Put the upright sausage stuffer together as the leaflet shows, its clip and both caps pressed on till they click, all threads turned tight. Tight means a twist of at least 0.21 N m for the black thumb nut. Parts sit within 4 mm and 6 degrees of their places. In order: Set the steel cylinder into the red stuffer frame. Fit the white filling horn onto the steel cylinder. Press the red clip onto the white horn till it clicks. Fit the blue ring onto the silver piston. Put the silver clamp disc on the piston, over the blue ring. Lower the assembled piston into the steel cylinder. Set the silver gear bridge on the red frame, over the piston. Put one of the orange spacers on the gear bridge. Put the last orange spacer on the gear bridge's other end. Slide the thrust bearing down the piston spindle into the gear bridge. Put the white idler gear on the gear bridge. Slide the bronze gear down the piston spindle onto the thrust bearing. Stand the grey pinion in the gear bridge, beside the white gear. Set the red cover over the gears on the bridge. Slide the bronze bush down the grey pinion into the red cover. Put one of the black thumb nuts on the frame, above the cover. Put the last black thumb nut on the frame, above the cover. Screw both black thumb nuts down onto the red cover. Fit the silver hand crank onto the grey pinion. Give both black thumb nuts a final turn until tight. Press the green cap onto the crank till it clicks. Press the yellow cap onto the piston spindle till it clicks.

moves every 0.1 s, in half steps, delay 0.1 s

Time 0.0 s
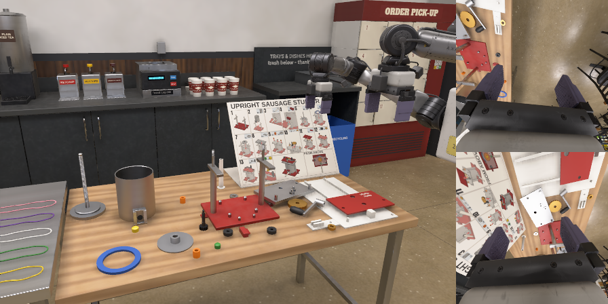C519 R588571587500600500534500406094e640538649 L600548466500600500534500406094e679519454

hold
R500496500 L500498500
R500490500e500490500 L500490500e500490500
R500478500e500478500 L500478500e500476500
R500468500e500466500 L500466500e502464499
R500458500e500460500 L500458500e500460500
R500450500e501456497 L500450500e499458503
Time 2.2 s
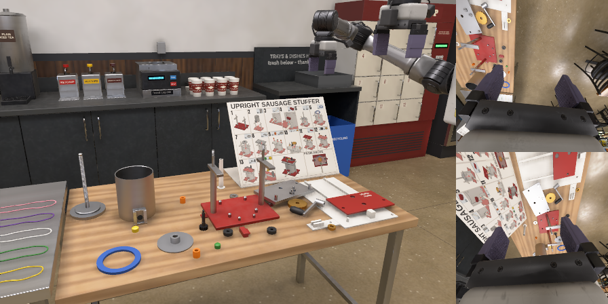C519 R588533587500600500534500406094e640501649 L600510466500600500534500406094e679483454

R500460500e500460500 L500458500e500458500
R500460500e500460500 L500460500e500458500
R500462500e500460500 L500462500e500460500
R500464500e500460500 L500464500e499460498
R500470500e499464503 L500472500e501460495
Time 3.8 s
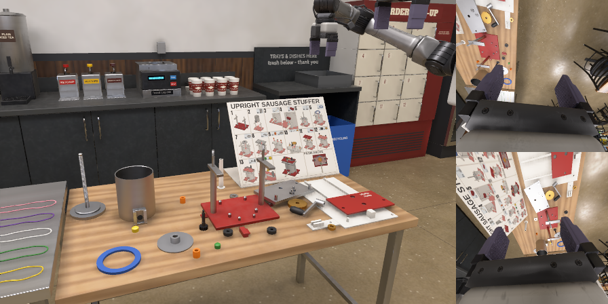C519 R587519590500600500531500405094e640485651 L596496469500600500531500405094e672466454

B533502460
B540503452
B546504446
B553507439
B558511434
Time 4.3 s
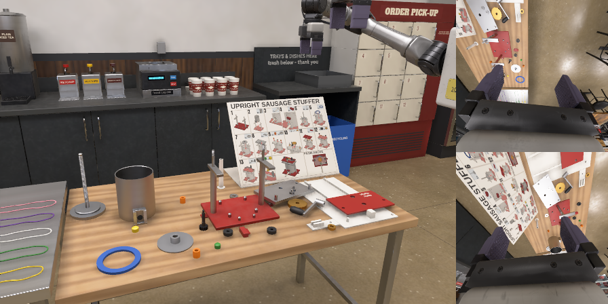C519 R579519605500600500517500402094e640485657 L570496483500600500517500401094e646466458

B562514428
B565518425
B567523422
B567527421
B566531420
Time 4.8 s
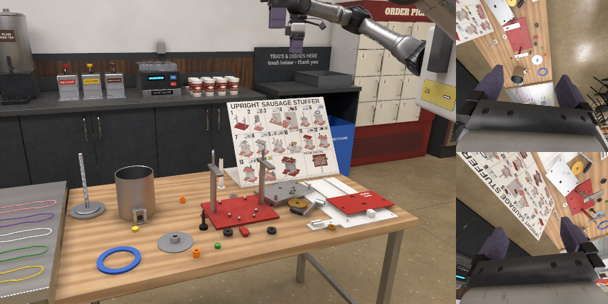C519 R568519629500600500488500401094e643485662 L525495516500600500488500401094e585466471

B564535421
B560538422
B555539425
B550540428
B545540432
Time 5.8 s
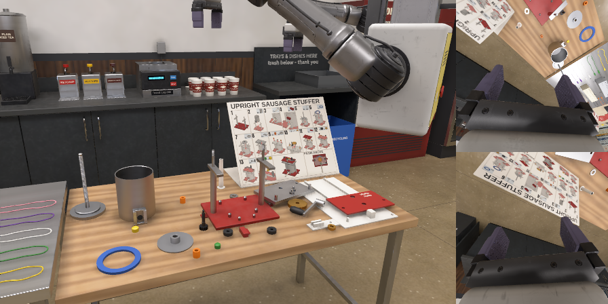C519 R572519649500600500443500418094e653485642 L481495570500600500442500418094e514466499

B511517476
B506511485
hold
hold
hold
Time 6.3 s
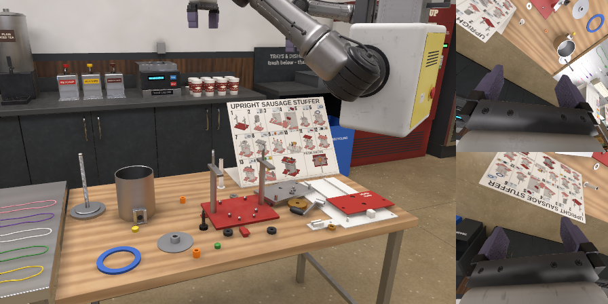C519 R575519649500600500437500422094e655485638 L478495576500600500437500422094e509466502

R492512491500502500460 B501500499
R482530478500504500460
R467554464500508500460
R455574447500512500500
R448588435500512500460e455508506
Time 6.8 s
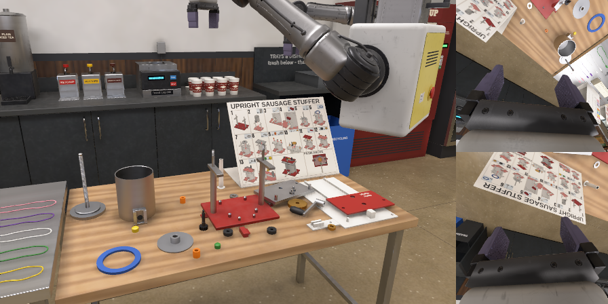C519 R571524646500600500435500424092e652486639 L478495577500600500437500422094e509466503

R444592433500514500465e445508505
R444594433500514500500e437512503
R444594433498514501500e431516501
R443592434499514503500
R444592436501514502500
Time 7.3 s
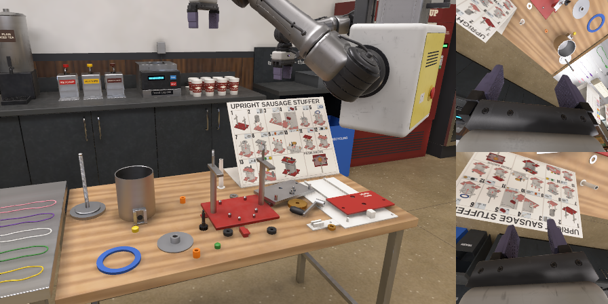C519 R556551627500600500425500434048e633490640 L478495576500600500437500422094e509466503

R443594434500514500500
R444594433498514501500e410530486
R444594433498514501500e410532481
R444592436501514502500
R444592436501514502500
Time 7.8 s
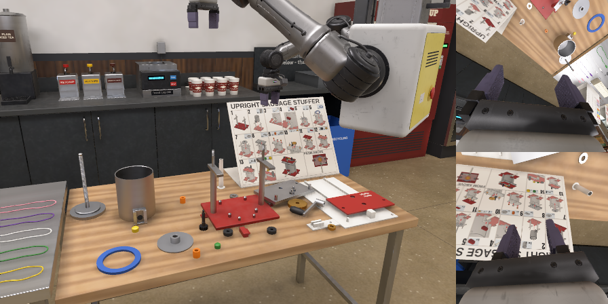C519 R542573611500600500418500443048e614497637 L478495576500600500437500422094e509467503

R443592434500514500500
R444592436500514500500e411556459
R444592436501514502500e414558453
R444594436501514502500e421560449
R446596436500514500500e425572444
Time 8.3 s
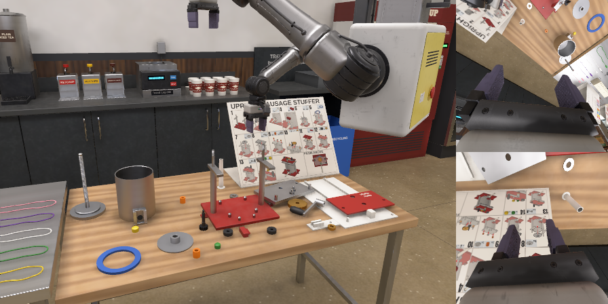C519 R528597594501600500411501454048e590511627 L478495576500600500437500422094e509466503

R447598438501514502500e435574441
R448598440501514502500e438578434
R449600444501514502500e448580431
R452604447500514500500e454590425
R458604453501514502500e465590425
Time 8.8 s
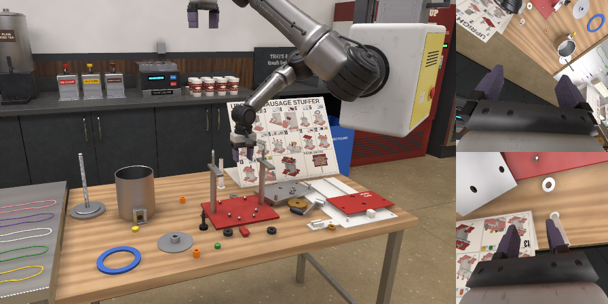C519 R514623577501600500406501466048e573531611 L478495576500600500437500422094e509466503

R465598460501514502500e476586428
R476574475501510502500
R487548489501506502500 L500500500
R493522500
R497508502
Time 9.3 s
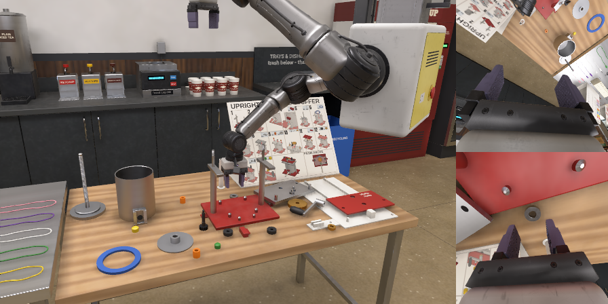C519 R507645568500600500403501476048e567551595 L478495576500600500437500422094e509466503

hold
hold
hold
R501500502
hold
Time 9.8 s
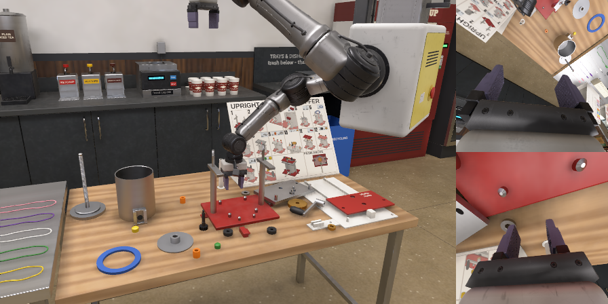C519 R506646568500600501403500476048e567552594 L478495576500600500437500422094e509466503

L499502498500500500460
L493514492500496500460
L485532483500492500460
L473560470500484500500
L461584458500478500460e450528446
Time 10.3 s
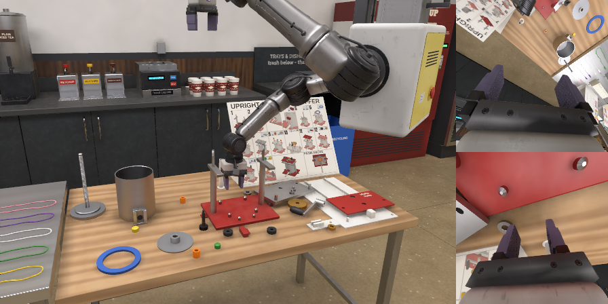C519 R506646568500600501403500476048e567552594 L477499575500600500439500420090e507467500

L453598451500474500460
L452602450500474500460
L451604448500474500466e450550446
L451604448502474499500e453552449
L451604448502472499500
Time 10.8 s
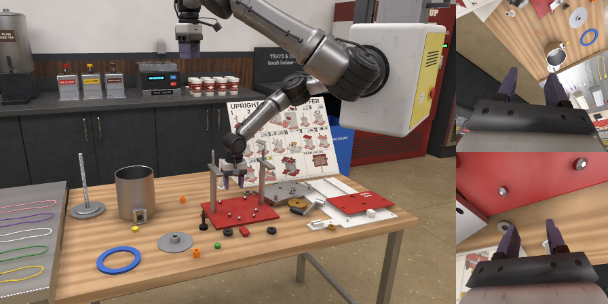C519 R506646568500600501403500476048e567552594 L465523562500600500459500409045e494476486

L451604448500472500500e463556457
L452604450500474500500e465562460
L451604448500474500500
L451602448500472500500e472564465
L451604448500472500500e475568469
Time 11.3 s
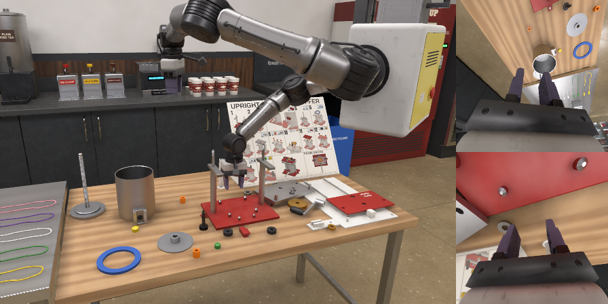C519 R506646568500600501403500476048e567552594 L452551549500600500482500402029e484491475

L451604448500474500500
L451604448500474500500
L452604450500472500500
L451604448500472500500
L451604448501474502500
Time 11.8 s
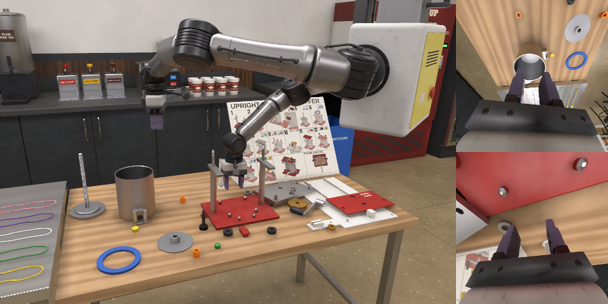C519 R506646568500600501403500476048e567552594 L438581534501600500510500400029e479512468

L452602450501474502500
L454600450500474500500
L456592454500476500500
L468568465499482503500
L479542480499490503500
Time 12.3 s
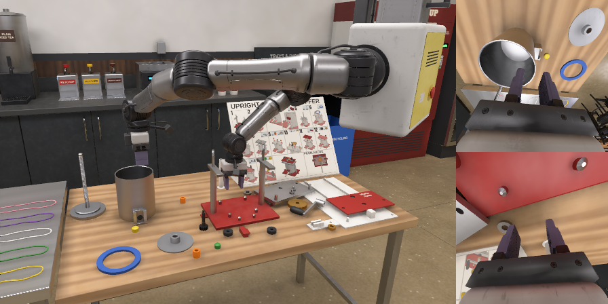C519 R506646568500600501403500476048e567552594 L427605522501600500531500405029e479526468

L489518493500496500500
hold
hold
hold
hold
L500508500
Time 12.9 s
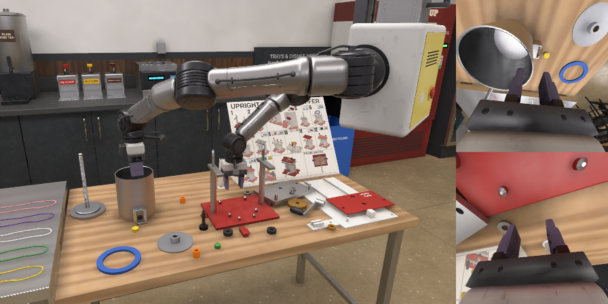C519 R506646568500600501403500476048e567552594 L424611519501600500535500406029e479531469

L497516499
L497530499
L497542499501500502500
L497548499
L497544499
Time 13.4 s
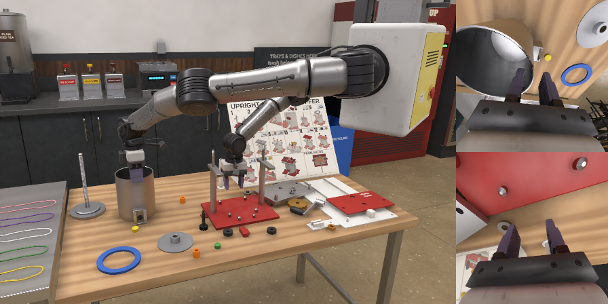C519 R506646568500600501403500476048e567552594 L423619519500600500535500406029e480537472

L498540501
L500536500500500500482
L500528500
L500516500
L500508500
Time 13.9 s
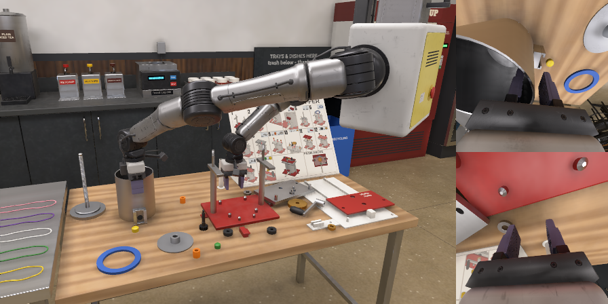C519 R506646568500600501403500476048e567552594 L423627519500600500535500406028e482544476

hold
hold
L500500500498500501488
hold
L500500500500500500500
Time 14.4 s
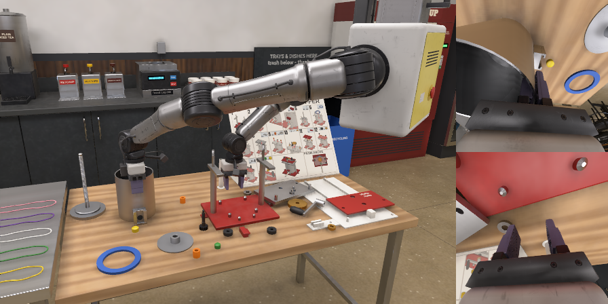C519 R506646568500600501403500476048e567552594 L423628519500600500535500406005e482544476

hold
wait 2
R501484502 L500496500
R505464504 L500490500
R509432511 L500478500
R514406515 L499464498
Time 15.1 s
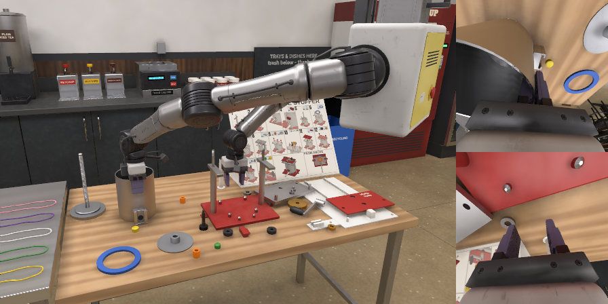C519 R508639569500600501403500476048e568546599 L424627518500600498535498406005e482543476

R518390522497502499500 L499458491e486454464
R521388527 L507454480505502501500
R534400534 L522466462
R546418543e541428557 L531480449
R560454558 L539490440
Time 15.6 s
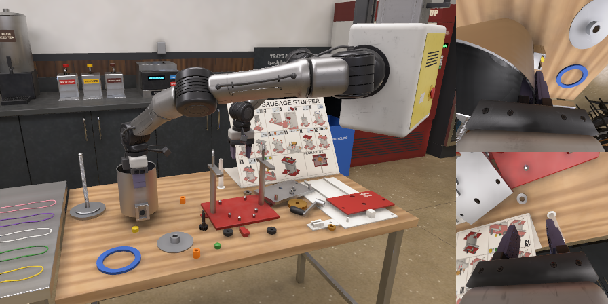C519 R514614576500600500403500477048e573529612 L428620512500600498534498406005e479534466

R564486565 L541488436e502476401
R555506554 L544488432e510482394
R535508533 L544488430e514482401
R514504515 L540486434e517480411
L537488441e520490419
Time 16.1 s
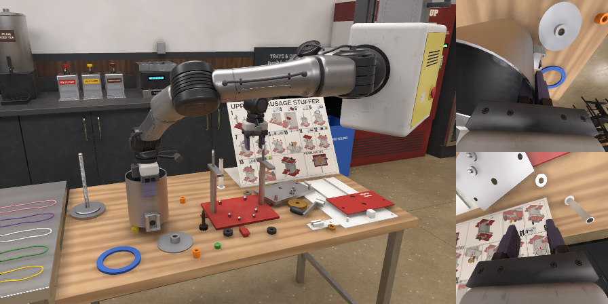C519 R528612589500600499403500477048e586522625 L441619493500600498534498406005e481528439

L535488454e522500427
L537492460
L542492468
R498500501 L548490474
L556490476
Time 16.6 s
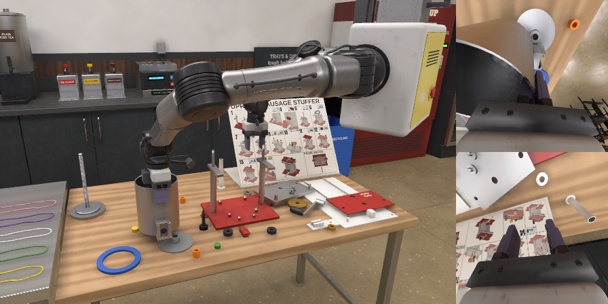C519 R528612589500600499403500477048e586521625 L453619482500600498534498406005e486527424

L560492476
L565492476
L565492476
L566492475
L565492473
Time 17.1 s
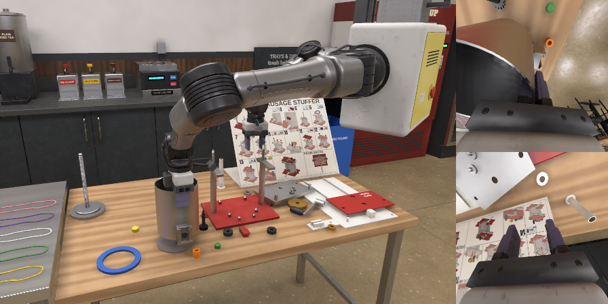C519 R528612589500600499403500477048e586521625 L468618477500600499534499406005e491527414

L567492472
L568492474
L570492482
L571492495
L574492515
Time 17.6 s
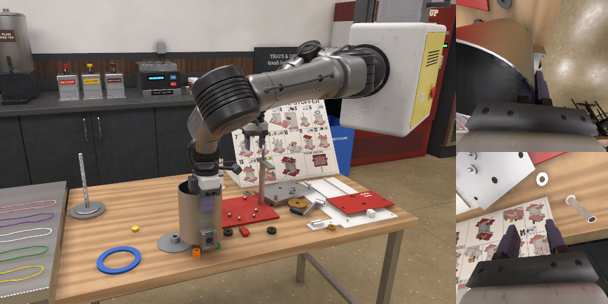C519 R528612589500600499403500477048e586521625 L489618470500600498534498406005e498528403

L575492528
L575492537
L571492537
L564492534
L556492532
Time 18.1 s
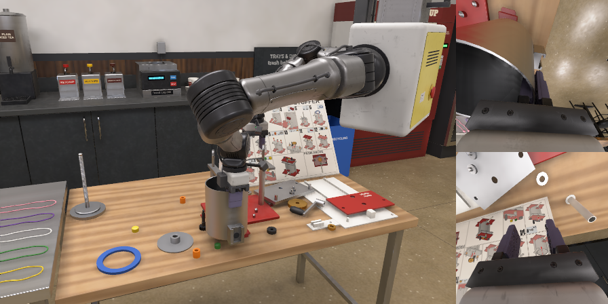C519 R528612589500600499403500477048e586521625 L508618479500600498534498406005e494531410

L545492534505500501500e480510537
L536494537
L529492541
L527492542504502500500
L525492546507502500500
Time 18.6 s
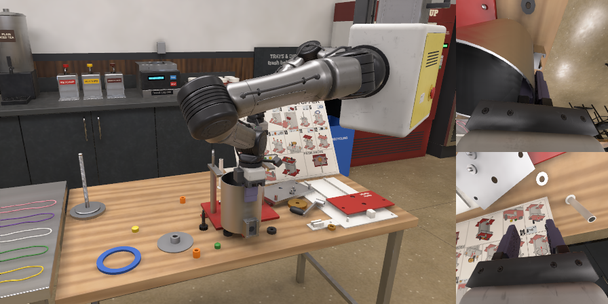C519 R528612589500600499403500477048e586522625 L517618487500600499535499406005e489534420

L525492546
L519492549
L513492550
L500492556
L488492558e486494559
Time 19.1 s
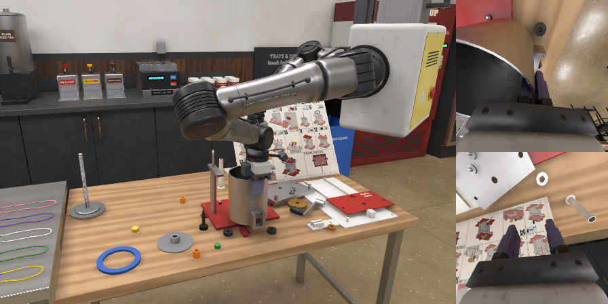C519 R528612589500600499403500477048e586522625 L523618500501600500534500406005e484539434

L479492563e488492563
L473490569
L474490571
L476492570
L481492555
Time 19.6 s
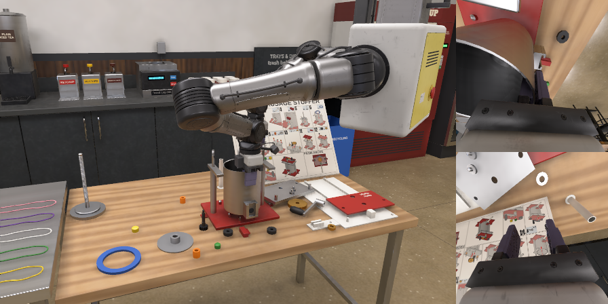C519 R528612589500600499403500477048e586522625 L517618517501600500534500406005e480538450

L486490536
L492490514
L496492505
hold
hold
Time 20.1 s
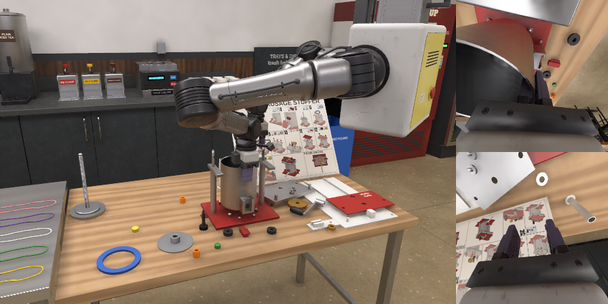C519 R528612588500600499403500477048e586522625 L515618523500600500534500406005e480539457

hold
hold
R497500499 L496492500
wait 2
L497492502504500502500
R498498501
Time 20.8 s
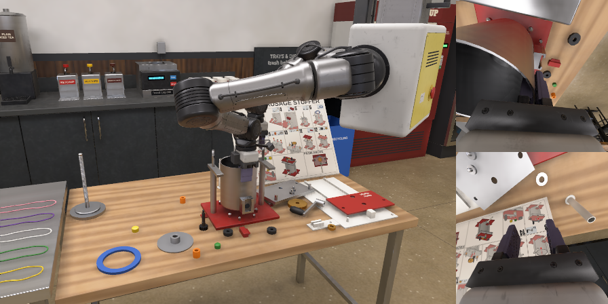C519 R527612588500600499403500477048e586522625 L515618523500600500534500406005e480539457

hold
L498494501
L499498503
R498500501 L500504504504498502500
L500510504
L499512503504500502500
